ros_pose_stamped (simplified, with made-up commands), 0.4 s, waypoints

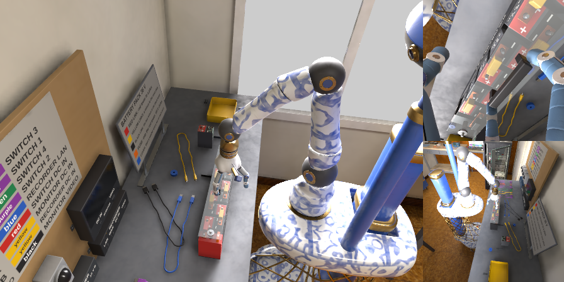R 361 -11 160, -1 0 -100, 100 -1 -1, 110, tips 0 -71 147, 52 27 149, -53 27 149. Base. Camera 304 771 1075, 11 -73 -67, -99 -16 2
pose: {position: {x: 0.3608, y: -0.0112, z: 0.1601}, orientation: {x: -0.712, y: -0.702, z: 0.004, w: 0.001}}
gripper: {position: 0.1102}
thumb: {thumb_x: 0.0000, thumb_y: -0.0714, thumb_z: 0.1471}
index: {index_x: 0.0524, index_y: 0.0268, index_z: 0.1488}
middle: {middle_x: -0.0526, middle_y: 0.0267, middle_z: 0.1487}
base: {forward: 0.0000, left: 0.0000, turn_left: 0.000}

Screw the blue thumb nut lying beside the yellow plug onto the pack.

pose: {position: {x: 0.3609, y: -0.0117, z: 0.1875}, orientation: {x: -0.712, y: -0.702, z: 0.004, w: 0.001}}
gripper: {position: 0.1218}
thumb: {thumb_x: 0.0000, thumb_y: -0.0696, thumb_z: 0.1467}
index: {index_x: 0.0593, index_y: 0.0340, index_z: 0.1468}
middle: {middle_x: -0.0597, middle_y: 0.0340, middle_z: 0.1467}
